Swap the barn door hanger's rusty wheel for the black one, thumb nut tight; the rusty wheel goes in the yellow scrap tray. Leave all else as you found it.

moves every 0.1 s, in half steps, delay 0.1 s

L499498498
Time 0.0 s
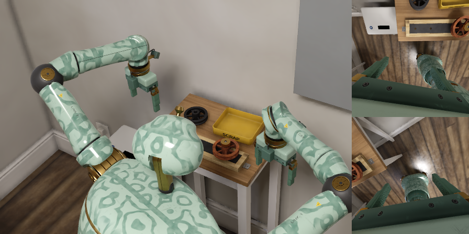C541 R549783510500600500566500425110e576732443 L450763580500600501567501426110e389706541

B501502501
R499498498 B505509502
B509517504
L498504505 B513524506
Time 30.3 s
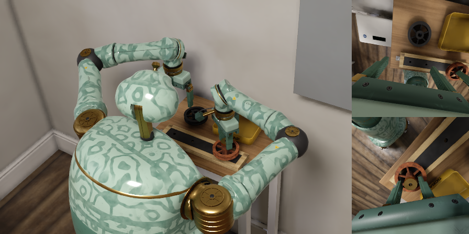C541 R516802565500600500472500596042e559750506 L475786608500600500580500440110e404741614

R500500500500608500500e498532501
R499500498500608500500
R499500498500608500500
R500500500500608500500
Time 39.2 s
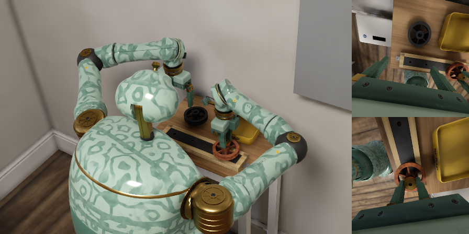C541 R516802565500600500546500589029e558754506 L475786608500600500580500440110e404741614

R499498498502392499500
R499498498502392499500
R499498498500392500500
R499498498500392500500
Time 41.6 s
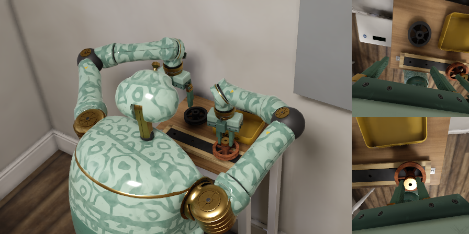C541 R516802565500600500591500460029e555732506 L475786608500600500580500440110e404741614

R499498498500500500513
hold
hold
hold
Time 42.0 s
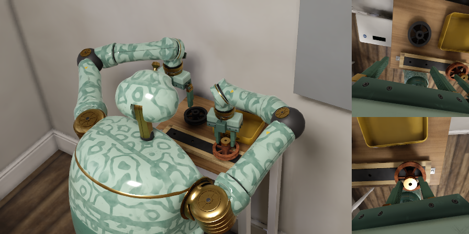C541 R516802565500600500592500460042e555732506 L475786608500600500580500440110e404741614

R500500500500508500500
R500500500500546500500
R499498498500588500500
R499498498500606500500
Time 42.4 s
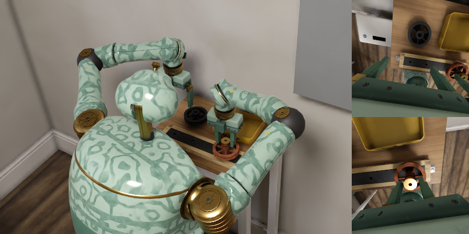C541 R516802565500600500584500446042e555732506 L475786608500600500580500440110e404741614

R499500498500608500500
R500500500500608500500
R499498498500608500500e506518499
R499498498500608500500
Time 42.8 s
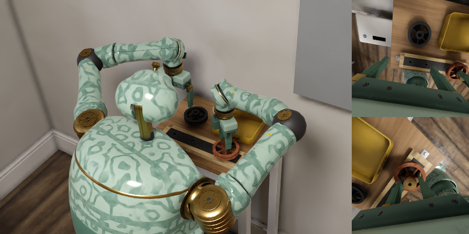C541 R516802565500600500518500402042e556734506 L475786608500600500580500440110e404741614

R500500500500608500500
R500500500499610498500
R500500500500608500500
R499500498500608500500
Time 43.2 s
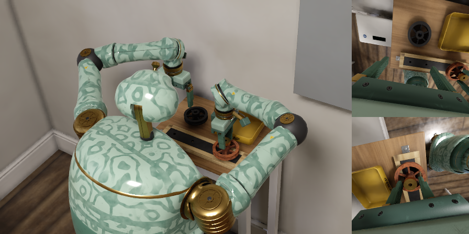C541 R516802565500600500439500421042e557738506 L475786608500600500580500440110e404741614

R499498498500610500500
R499498498500608500500
R499500498500608500500e504526503
R500500500499608498500
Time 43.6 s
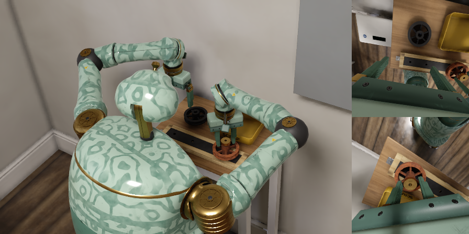C541 R516802565500600501400500492042e558741506 L475786608500600500580500440110e404741614

R500500500498608501500
R499498498500608500500
R499498498499608498500
R500500500500608500500
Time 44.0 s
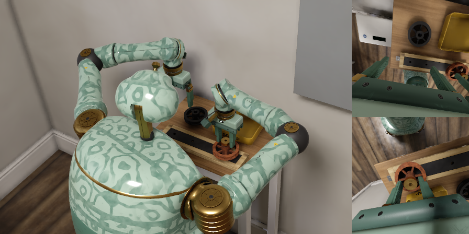C541 R516802565500600500427499569042e559746506 L475786608500600500580500440110e404741614

R498500501500608500500
R499500498500610500500
R499500498500610500500
R500498500498608501500
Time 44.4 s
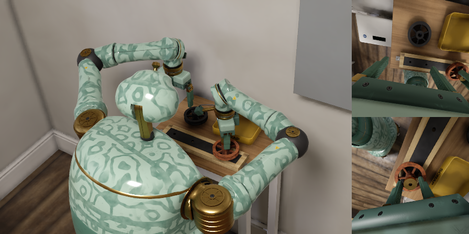C541 R516802565500600501503499600042e559751506 L475786608500600500580500440110e404741614

R500498500498608501500e495532504
R499500498500608500500
R499500498500600500500
R499500498500562500500
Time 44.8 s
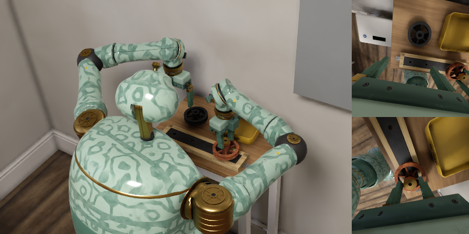C541 R516802565499600500576500565042e558757506 L475786608500600500580500440110e404741614

hold
R500498500499502498500
R500498500
hold
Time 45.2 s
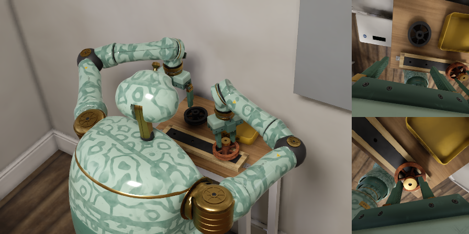C541 R516802565500600500591500542042e558759507 L475786608500600500580500440110e404741614

R499500498500500500477
hold
hold
hold
hold
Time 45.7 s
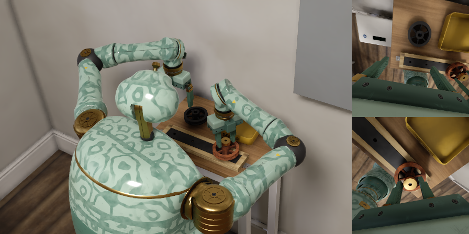C541 R516802565500600500591500542031e558759507 L475786608500600500580500440110e404741614

hold
R500498500500492500500
R500498500500454500500
R500498500500412500500
